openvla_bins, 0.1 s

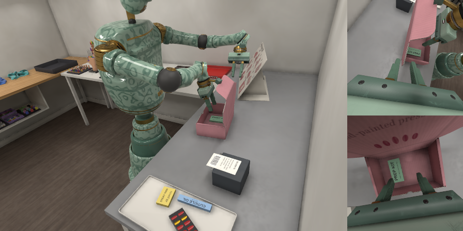R 206 -52 1086, 38 84 38, -41 52 -75, 60. L 347 -224 1124, -15 99 -6, -91 -12 39, 27. Base. Camera 671, -13 -84 -52

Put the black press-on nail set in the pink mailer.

119 141 108 129 133 131 149 128 128 128 128 128 128 63 128 128 128
